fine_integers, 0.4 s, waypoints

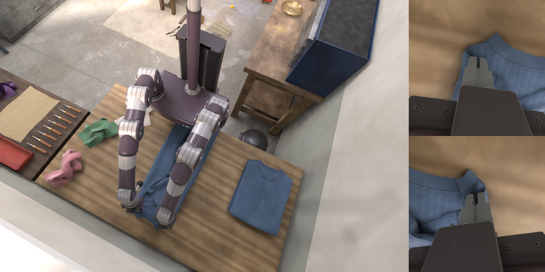R 636 28 823, 24 9 -97, 35 -94 0, 5. L 634 194 827, 27 0 -96, -1 -100 0, 3. Base. Camera 514 279 1884, -36 -10 -93, -43 90 7
63619,2793,82344,-30197,-5385,-4001,464,63380,19362,82679,-31117,102,-4275,258,0,0,0

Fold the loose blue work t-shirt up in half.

63621,2776,82268,-30189,-5408,-3996,243,63417,19933,82659,-31119,109,-4289,4258,20,-13,0
